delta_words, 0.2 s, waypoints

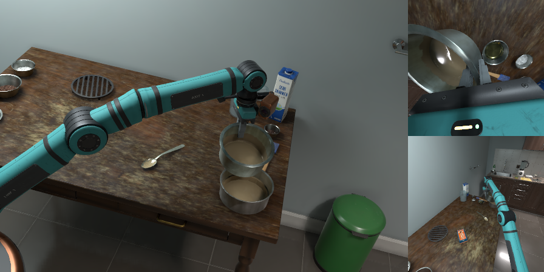R 255 1004 1303, 1 100 -6, -21 6 98, 14. Camera 1172, 8 62 78, 99 -13 0

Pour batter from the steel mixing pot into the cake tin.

R left 6 down 2 near 1 tipnear 2 close 14
